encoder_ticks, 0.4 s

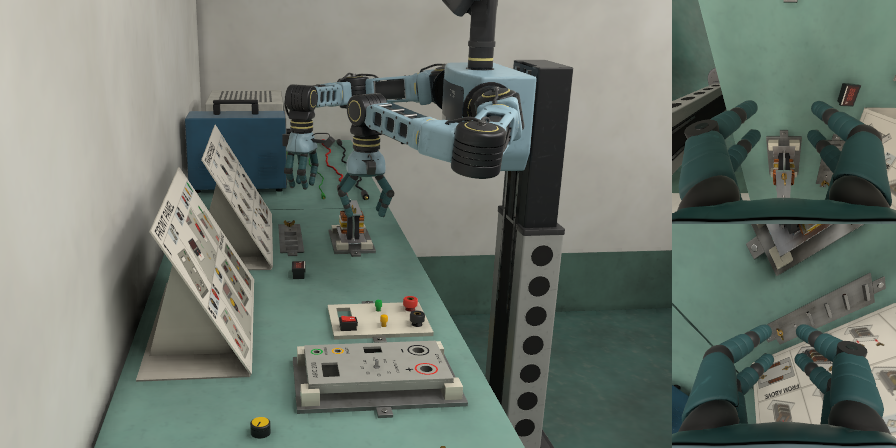R joints 81 32 -81 95 83 -95 -1, 485 -101 137, 0 0 -100, 45 89 0, 25, tips 19 -20 131, 19 20 131, -19 20 131, -19 -20 131. L joints 76 70 -72 132 -91 96 60, 363 236 161, 0 0 -100, 100 -1 0, 55, tips 19 36 131, 19 -35 131, -19 -35 131, -19 36 131. Torso joints 731. Base. Camera 582 1778 635, -9 -95 -31, -100 10 1
2971,2410,1129,3127,2990,968,2036,25,19,-20,131,19,20,131,-19,20,131,-19,-20,131,2911,2846,1227,3547,1014,3145,2735,55,19,36,131,19,-35,131,-19,-35,131,-19,36,131,731,0,0,2048

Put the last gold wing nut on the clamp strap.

2924,2418,1093,3070,2942,1036,1774,25,19,-21,131,19,21,131,-19,20,131,-19,-19,131,2911,2846,1227,3547,1014,3145,2735,56,19,36,131,19,-36,131,-19,-36,131,-19,36,131,731,0,0,2048
